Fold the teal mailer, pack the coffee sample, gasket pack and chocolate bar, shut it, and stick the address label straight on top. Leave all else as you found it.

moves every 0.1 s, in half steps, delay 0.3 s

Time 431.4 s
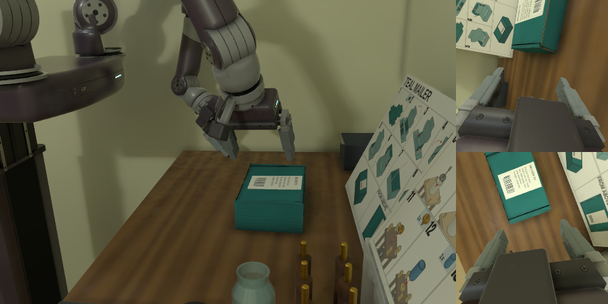C518 R513562429523587543593494463094e463454417 L506581513563556446439579511094e476480547

hold
hold
hold
hold
hold
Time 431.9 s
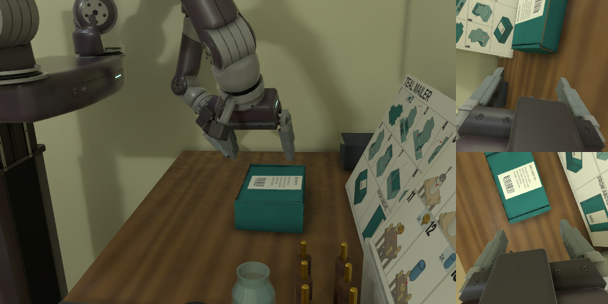C518 R513562428523587543593494463094e463454417 L506581513563556446439579511094e476480547

hold
hold
hold
hold
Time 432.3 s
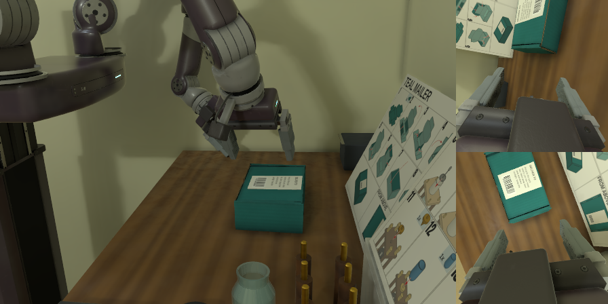C518 R513562428523587543593494463094e463454417 L506581513563556446439579511094e476480547

hold
hold
hold
hold
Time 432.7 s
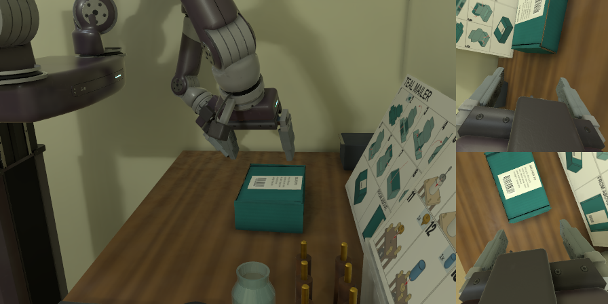C518 R513562428523587543593494463094e463454417 L506581513563556446439579511094e476480547

done
